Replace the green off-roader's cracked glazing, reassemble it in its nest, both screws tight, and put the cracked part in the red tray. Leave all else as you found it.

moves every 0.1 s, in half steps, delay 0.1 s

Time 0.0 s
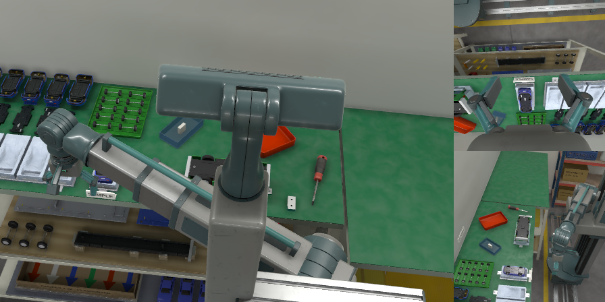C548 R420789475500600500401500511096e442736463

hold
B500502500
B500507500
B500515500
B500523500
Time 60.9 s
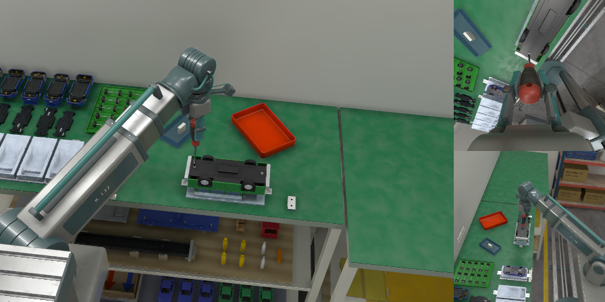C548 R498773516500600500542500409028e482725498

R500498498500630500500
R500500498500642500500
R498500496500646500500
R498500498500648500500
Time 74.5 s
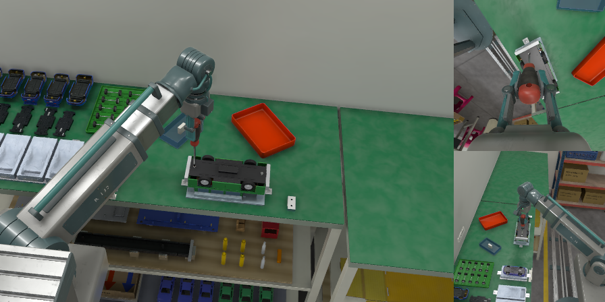C548 R497774517500600500541500591028e482725499

R498504498500348500500
R500502498500346500500
R500504498500346500500
R500504498500346500500
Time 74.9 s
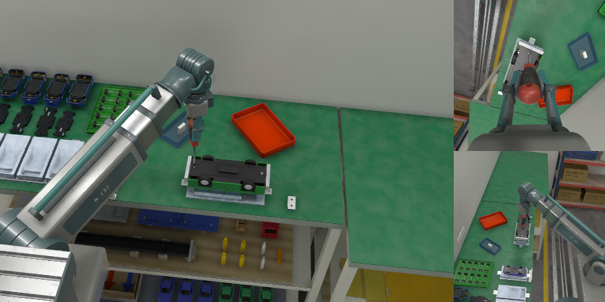C548 R497774516500600500456500590028e481725498

R500504496500348500500
R502502498500348500500
R502504498500348500500
R502504498500348500500
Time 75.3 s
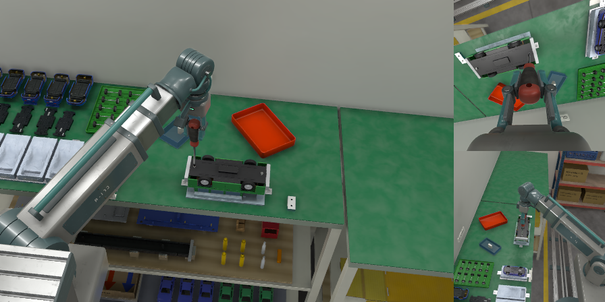C548 R497774516500600500403500523028e481725498

R502504498500346500500
R502502500500346500500
R502504500498346500500
R502504502498348500500
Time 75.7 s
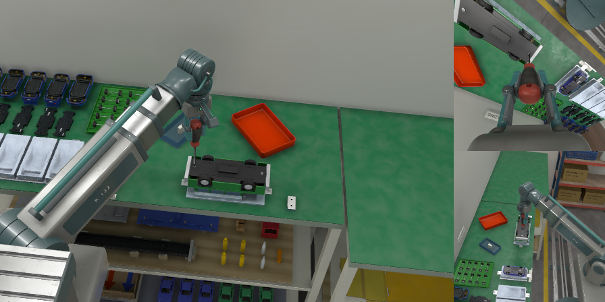C548 R497774516500600501420500440028e482725497

R502504502498348500500
R502502502500348500500
R502504502500346500500
R502504502500354500500
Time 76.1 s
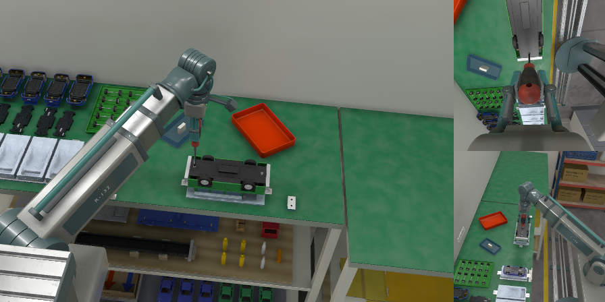C548 R498774516500600500495500400028e482725498

R500504502500396500500
R500504500500444500500
hold
hold
